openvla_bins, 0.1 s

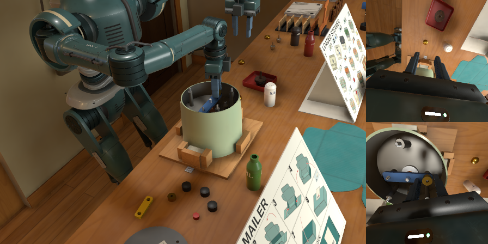R 109 -103 1117, 10 79 60, 25 -60 76, 34. L 212 -320 1238, 10 79 60, 86 24 -46, 38. Base. Camera 761, -10 -80 -60

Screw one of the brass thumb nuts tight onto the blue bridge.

128 128 128 128 128 128 0 128 128 128 128 128 128 89 128 128 128
